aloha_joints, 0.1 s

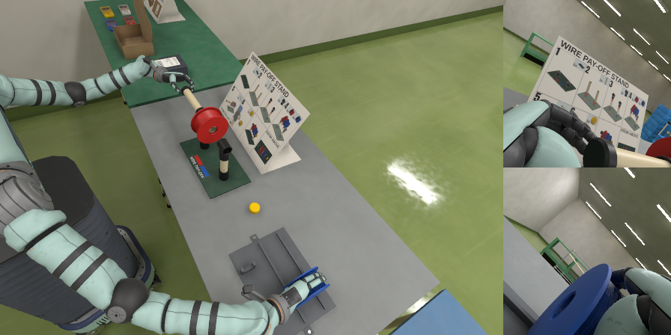R joints 19 58 31 46 107 -46 -49, 501 -740 65, 56 -11 -82, 80 -17 57, 81, tips 13 -10 102, 17 95 100, 3 96 101. L joints 54 25 -13 67 115 -61 39, 642 57 180, -19 -97 -18, -98 19 0, 30, tips 13 -17 104, 19 -61 105, 3 -60 105. Torso joints 238. Base. Camera 208 -742 833, 46 42 -78, 75 -66 9
[0.945, 0.441, -0.231, 1.161, 2.004, -1.062, 0.688, 0.38, 0.013, -0.017, 0.104, 0.019, -0.061, 0.105, 0.003, -0.060, 0.105, 0.330, 1.006, 0.532, 0.810, 1.872, -0.806, -0.852, 1.00, 0.013, -0.010, 0.102, 0.017, 0.095, 0.100, 0.003, 0.096, 0.101, 0.238, 0.000, 0.000, 0.000]

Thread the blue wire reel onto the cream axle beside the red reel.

[0.944, 0.441, -0.230, 1.161, 2.005, -1.063, 0.686, 0.19, 0.015, -0.044, 0.096, 0.017, -0.043, 0.100, 0.004, -0.051, 0.102, 0.325, 1.013, 0.528, 0.822, 1.866, -0.804, -0.834, 0.97, 0.014, 0.018, 0.105, 0.017, 0.077, 0.104, 0.003, 0.084, 0.103, 0.238, 0.000, 0.000, 0.000]
